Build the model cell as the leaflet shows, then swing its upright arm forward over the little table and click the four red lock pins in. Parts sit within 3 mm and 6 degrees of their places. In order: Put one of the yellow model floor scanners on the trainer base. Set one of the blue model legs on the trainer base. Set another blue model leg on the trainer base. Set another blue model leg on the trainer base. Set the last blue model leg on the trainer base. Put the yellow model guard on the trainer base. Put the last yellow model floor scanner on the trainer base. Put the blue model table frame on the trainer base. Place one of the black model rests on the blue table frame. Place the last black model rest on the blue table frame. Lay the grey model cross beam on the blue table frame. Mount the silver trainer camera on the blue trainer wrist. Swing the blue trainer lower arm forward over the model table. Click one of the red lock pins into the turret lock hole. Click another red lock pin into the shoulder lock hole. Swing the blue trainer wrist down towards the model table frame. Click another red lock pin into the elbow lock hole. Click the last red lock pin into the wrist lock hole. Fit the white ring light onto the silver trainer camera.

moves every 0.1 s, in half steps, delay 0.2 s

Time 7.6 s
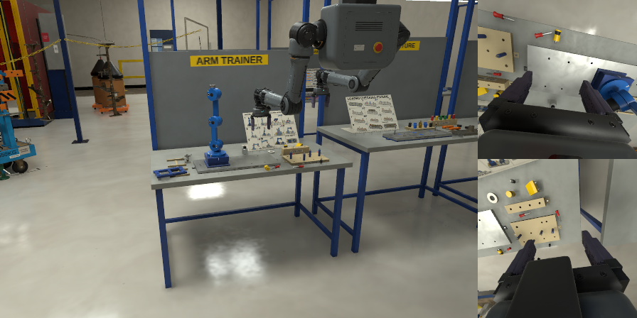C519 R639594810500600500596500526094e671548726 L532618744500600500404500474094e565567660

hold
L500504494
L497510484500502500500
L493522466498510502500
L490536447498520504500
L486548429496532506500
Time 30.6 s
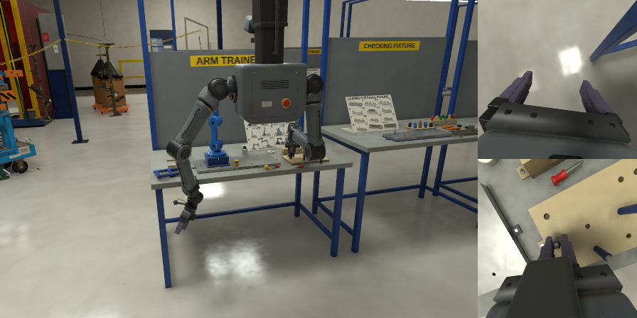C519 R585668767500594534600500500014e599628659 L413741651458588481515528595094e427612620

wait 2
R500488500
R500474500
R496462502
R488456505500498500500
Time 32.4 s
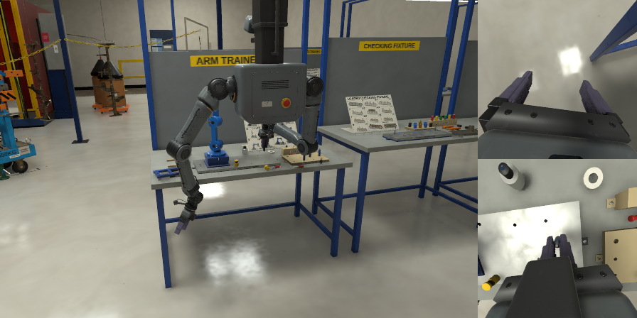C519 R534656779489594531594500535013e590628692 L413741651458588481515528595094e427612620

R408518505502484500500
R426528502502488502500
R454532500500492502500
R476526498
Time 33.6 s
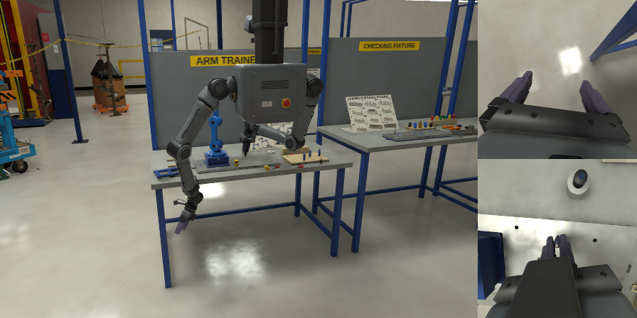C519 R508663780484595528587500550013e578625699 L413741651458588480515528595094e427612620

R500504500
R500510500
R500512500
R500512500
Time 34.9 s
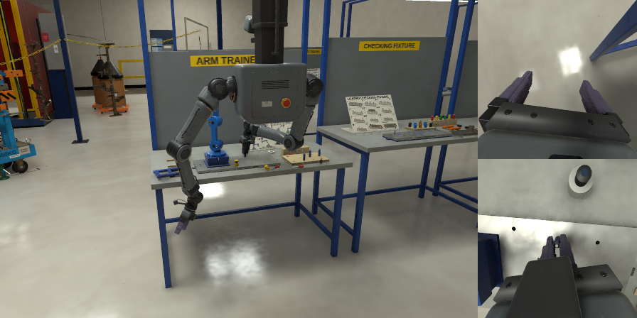C519 R508667781484595527586500550013e576625699 L413741651458588481515528595094e427612620

R502502500
hold
hold
hold
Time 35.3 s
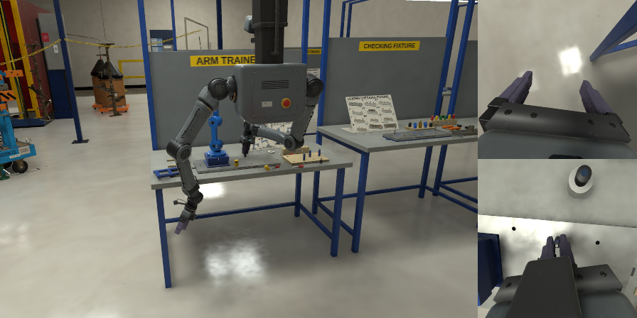C519 R508667781484595527586500550013e577625699 L413741651458588481515528595094e427612620

hold
R500498498
R502488496
R505474492500500500506
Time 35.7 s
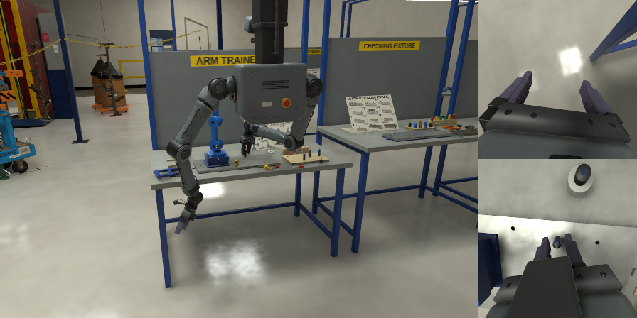C519 R508667781484595527586500550031e577625699 L413741651458588481515528595094e427612620

R511452487
R522438480500506500500
R550446472496524498500
R578464468494542498500
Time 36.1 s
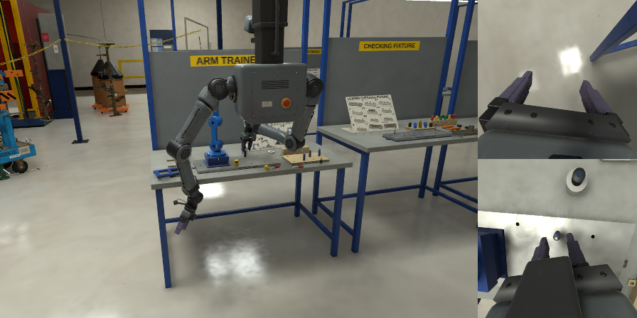C519 R510657778484595527587500549037e579626699 L413741651458588481515528595094e427612620

R587480465494548498500
R581490465496544498500
R560496473496528498500
R535498483498512498500
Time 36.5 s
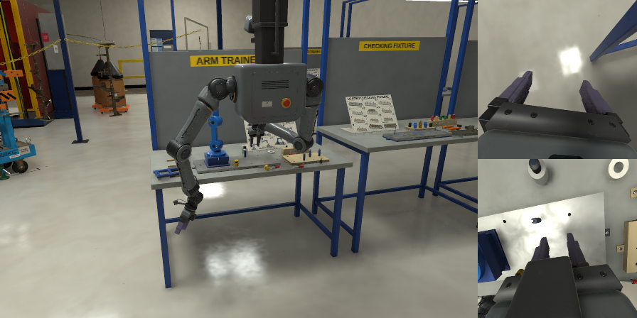C519 R528651771494596527598501519037e594627698 L413741651458588481515528595094e427612620

R515498491
hold
hold
hold
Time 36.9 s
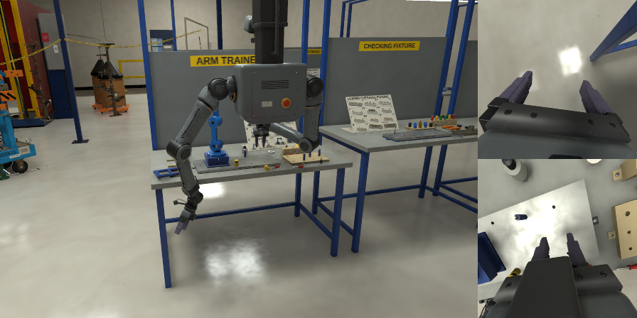C519 R533651768496596527599500514037e598627697 L413741651458588481515528595094e427612620

B500498500
B500490500
B501477500
B501466500
B501464500
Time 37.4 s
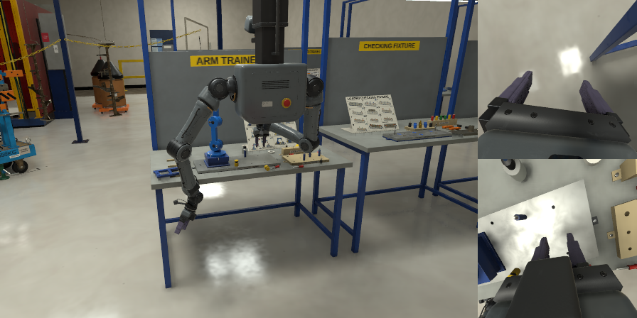C519 R534651769496596527599500514037e603627698 L414740651457588480515528595094e431612622

B501473500
hold
hold
hold
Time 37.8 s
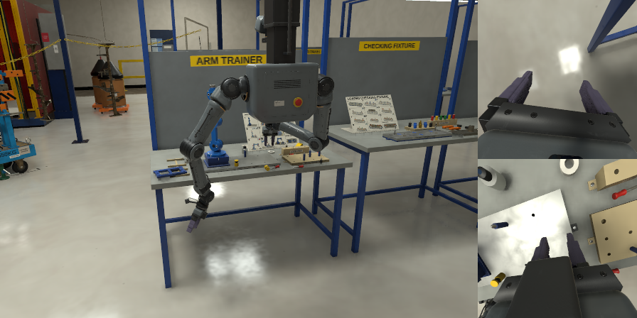C519 R550651773497596527599500514037e614627701 L431741656458589481515528595094e442612625

hold
R508500503
hold
hold
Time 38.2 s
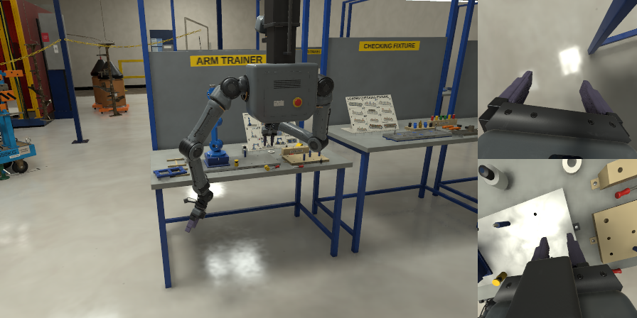C519 R547651773496596527599500514037e613627701 L428741655458588480515528595094e442612625

hold
hold
hold
R512502497500502500500
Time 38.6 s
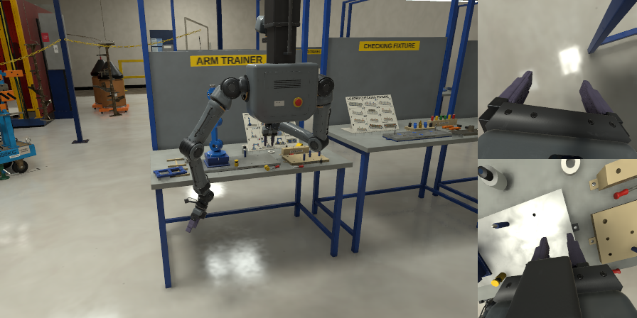C519 R547651773496596527599500514037e613627701 L428741655458588480515528595094e442612625

R525506492500506500500
R553510484500516500500
R576514478498528498500
R592510473500540498500
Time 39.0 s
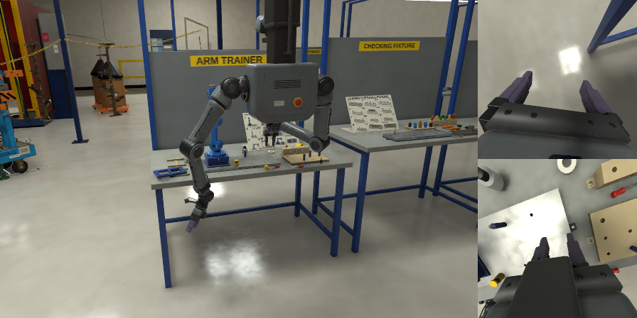C519 R550651772497596527599500512037e615627700 L428741656458588481515528595094e442612625

R598506468502550498500
R596504466502554496500
R593500464502556496500
R595498464504556498500
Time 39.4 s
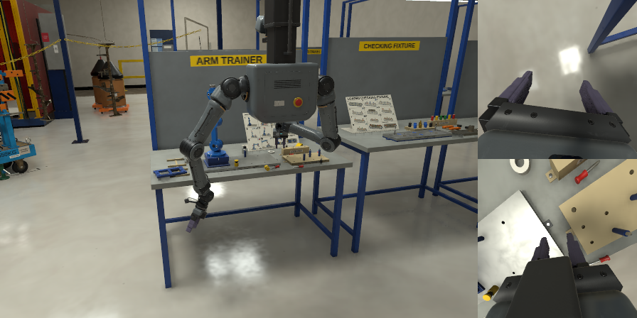C519 R569654766505596527598499483037e631625695 L428741655458588481515528595094e442612625

R595498464508554497500
R590504467508546495500
R578514474506536496500
R553520486502522498500
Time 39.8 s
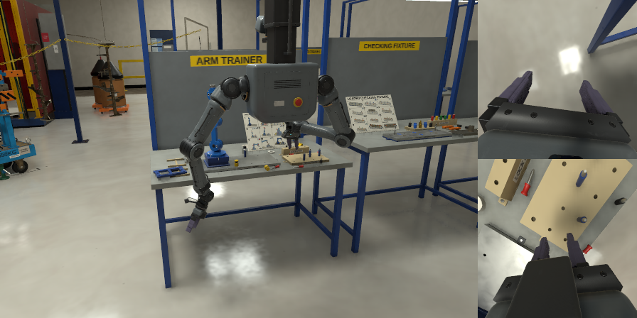C519 R592653758520595525580499440037e654615692 L428741655458588480515528595094e442612625

R526522498
R508514501500502500500
hold
hold
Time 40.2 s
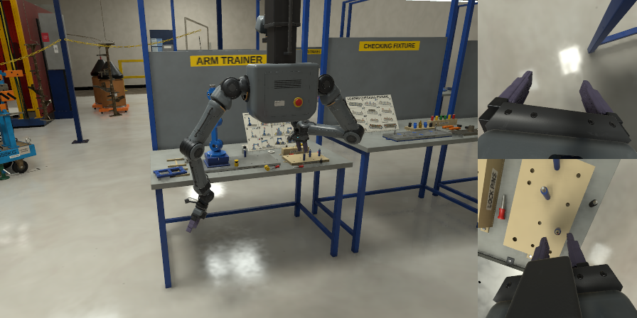C519 R602658755524594524571499430037e658613688 L428741655458588480515528595094e442612625

R504510504
R508522505
R511532507
R511538509
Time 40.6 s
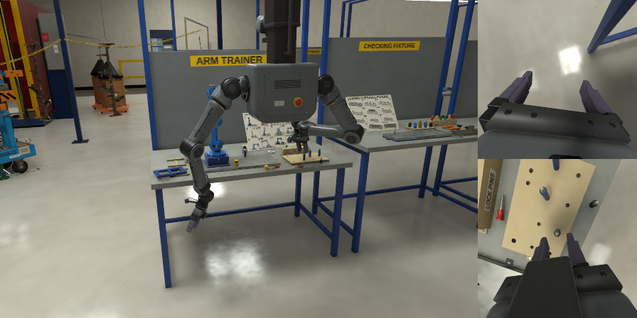C519 R603659756524594524571499430037e657613686 L428741656458588481515528595094e442612625

R511536507
R508526505
R504514504
hold
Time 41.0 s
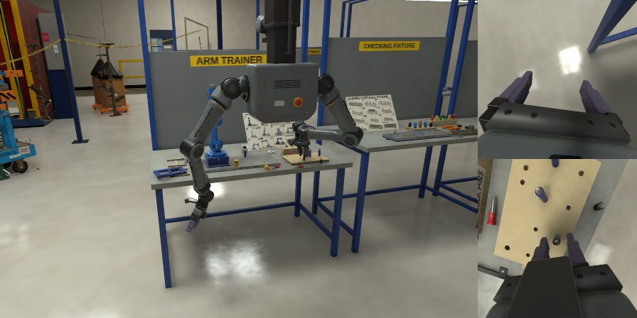C519 R605667757524594524571499430037e654616682 L428741655458588481515528595094e442612625

hold
R500498500500500500463
hold
hold
hold
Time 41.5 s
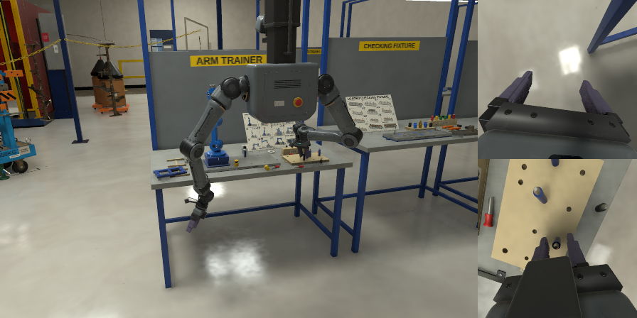C519 R606668758524594524571499430037e654616682 L428741655458588481515528595094e442612625

hold
hold
hold
hold
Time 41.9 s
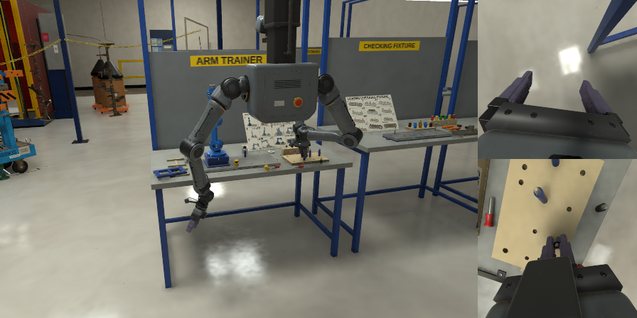C519 R606668758524594524571499430014e654616682 L428741656458588481515528595094e442612625

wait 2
R500488500
R498474500
R498460502
R491454511500496498500
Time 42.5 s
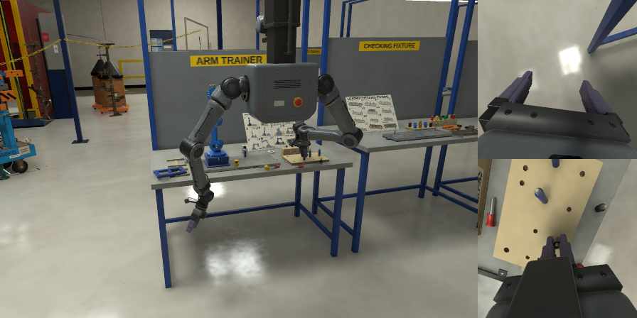C519 R605665758524594524571499430013e655615683 L428741655458588481515528595094e442612625

R468458531498488498500
R442472551498478498500
R419488561496466500500
R408502558496456500500
